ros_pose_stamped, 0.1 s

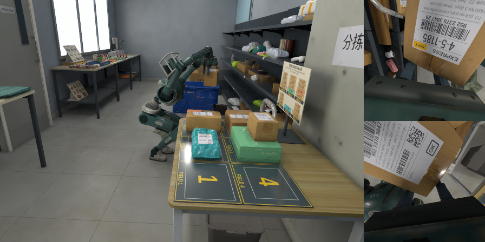R 392 -107 989, -3 -3 -100, 67 -75 0, 53. L 461 76 986, 37 3 -93, -93 1 -37, 44. Base. Camera 641 -2307 1307, -19 92 -34, 98 21 3
right_pose: {position: {x: 0.3923, y: -0.1073, z: 0.9891}, orientation: {x: 0.934, y: 0.356, z: -0.022, w: 0.009}}
right_gripper: {position: 0.0533}
left_pose: {position: {x: 0.4612, y: 0.0764, z: 0.9862}, orientation: {x: -0.691, y: 0.697, z: -0.120, w: 0.145}}
left_gripper: {position: 0.0436}
base: {forward: 0.0000, left: 0.0000, turn_left: 0.000}

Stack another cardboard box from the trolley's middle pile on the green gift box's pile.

right_pose: {position: {x: 0.3906, y: -0.0972, z: 0.9901}, orientation: {x: 0.928, y: 0.373, z: -0.018, w: 0.008}}
right_gripper: {position: 0.0472}
left_pose: {position: {x: 0.4586, y: 0.0670, z: 0.9874}, orientation: {x: -0.698, y: 0.691, z: -0.120, w: 0.146}}
left_gripper: {position: 0.0434}
base: {forward: -0.0167, left: -0.0268, turn_left: 0.057}
